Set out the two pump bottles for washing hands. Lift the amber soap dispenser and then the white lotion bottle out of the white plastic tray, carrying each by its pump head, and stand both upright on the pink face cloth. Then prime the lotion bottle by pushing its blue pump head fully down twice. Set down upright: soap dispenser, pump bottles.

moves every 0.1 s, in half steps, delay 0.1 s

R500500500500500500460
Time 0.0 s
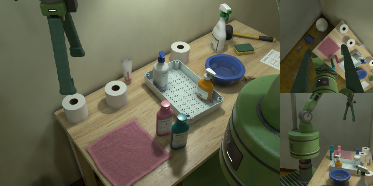C545 R454625395500600500499500600140e545513379

R513504508500502500460
R532508521500504500460
R554514534500508500500
R573520547500512500500
R584524554500514500460
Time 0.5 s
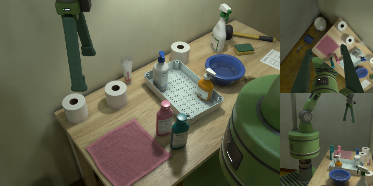C545 R463628401499600500504500600131e549510381

R589524556501516497460
R590524558501518497460
R587526557501520497460
R587526557501522497460
R587528557501522497500
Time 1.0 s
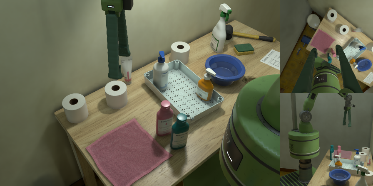C545 R487635417499600499521501598087e564503385

R587528557501522497500
R587528557501524497500
R587528555501524497500
R587530555501524497500
R587530557503524497500
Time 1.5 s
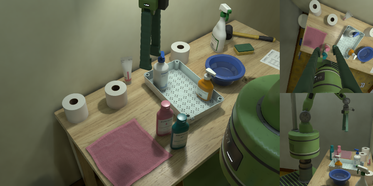C545 R512643432499600499542502591061e573501389

R587532557503524497500
R585534555501524497500
R585534555501524497500
R585536555503522497500
R585536555503522497500
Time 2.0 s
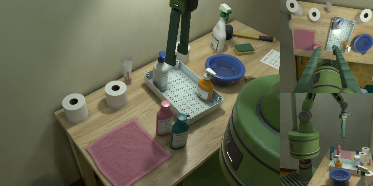C545 R536652448499600499562502578061e579501396

R585538555503520497500
R585542555503518497500
R582546554501518497500
R580550553501516497500
R574556551503514497500
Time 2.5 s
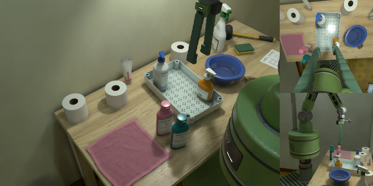C545 R559664463499600499576502565061e584504409

R569562546503512497500
R552562535
R531554521
R512536511
hold
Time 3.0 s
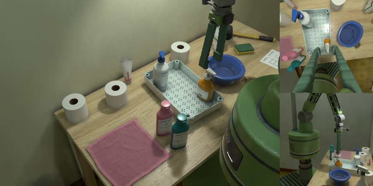C545 R573679472500600499580501560061e587512425

R501502502
hold
hold
R501516502
R502540506500500500475
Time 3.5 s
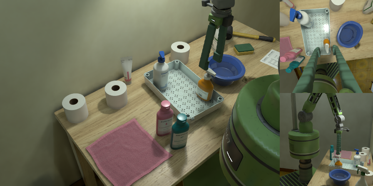C545 R574681472500600500580500560061e586513427

R502552506
R501550504500498500500
R502534499
R500514500
R500502500
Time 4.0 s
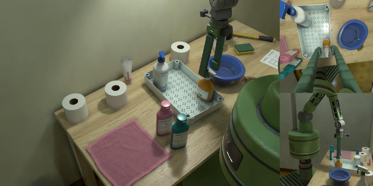C545 R574692473500600499579500561047e584521436

R500500500501500502460
R500500500500500500464
hold
hold
hold
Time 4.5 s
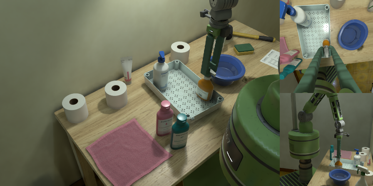C545 R574692473500600500579500561021e584521436

hold
hold
hold
hold
hold
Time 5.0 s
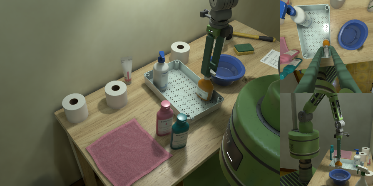C545 R574692473500600500579500561020e584521436

R500478500
R497454499
R492428496
R485410494
R469406490
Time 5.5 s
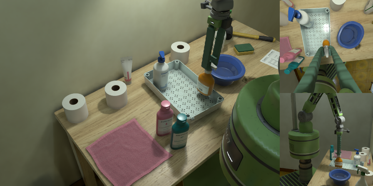C545 R573680473500600500579500561020e586515429

R454412482
R434432474
R417452469501500502500
R407472469
R400486469
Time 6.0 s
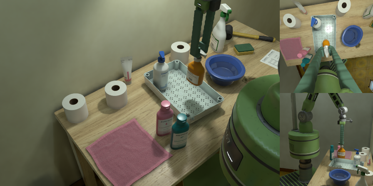C545 R556661466501600501579499561020e584505411

R399496469
R400502467
R399506465
R401508464
R402512460
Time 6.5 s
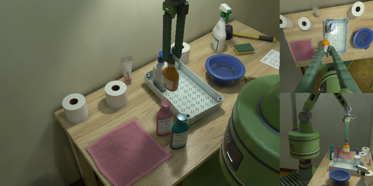C545 R528661457501600501579499561020e572507407

R404516455
R408520449
R413522445
R420524439
R423526431
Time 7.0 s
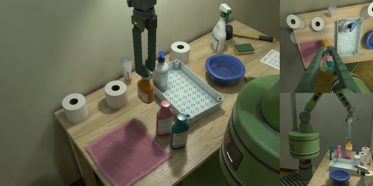C545 R503665443501600501579499561020e557512404

R428530427
R434534425
R440540423
R446546423
R453556432
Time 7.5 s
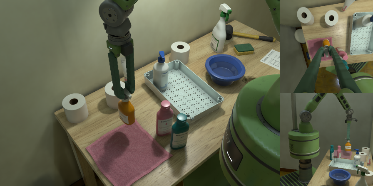C545 R485675422501600501579499561020e543518397

R461564442
R476560462
R492546482
R498524494
R500508500
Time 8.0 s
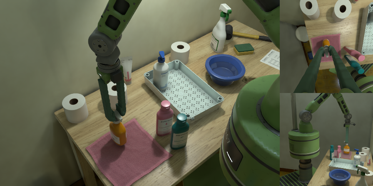C545 R478690411500600500579500561020e530528393

hold
hold
R500512500
R500526500
R500526500
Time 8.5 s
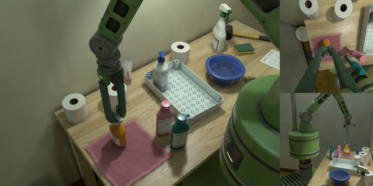C545 R478692411500600500579500561020e529529394

R500518500500500500526
hold
hold
R500502500
hold
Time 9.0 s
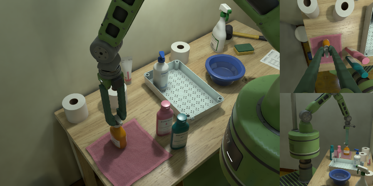C545 R478695411500600500579500561025e527532394

hold
hold
hold
hold
hold
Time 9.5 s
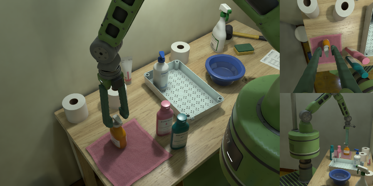C545 R478696411500600500579500561046e527532394

hold
hold
hold
hold
hold
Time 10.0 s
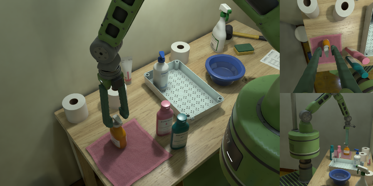C545 R478696411500600500579500561046e527532394

hold
hold
R500496500500500500514
R503478503
R505456509
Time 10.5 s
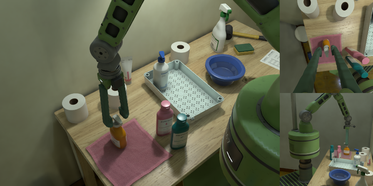C545 R478695411500600500579500561046e527532394

R512434523500502500500
R523422541500504500500
R532426557500508500500
R540438569499512498500
R543448576499516498500
